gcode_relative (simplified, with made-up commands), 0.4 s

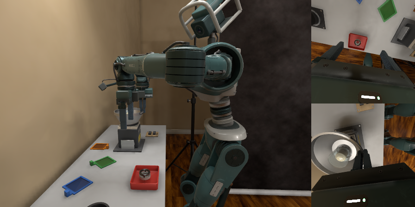R 377 -10 203, 0 -1 -100, -100 -8 0, 4. L 388 280 231, 0 1 -100, 3 -100 -1, 110. Base. Camera 220 909 425, 9 -98 -19, -100 -9 -1

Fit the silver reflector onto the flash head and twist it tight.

T1 G91 G1 X0.4 Y-4.5 Z-0.2 A-0.4 B-0.1 C0.2 S23.6
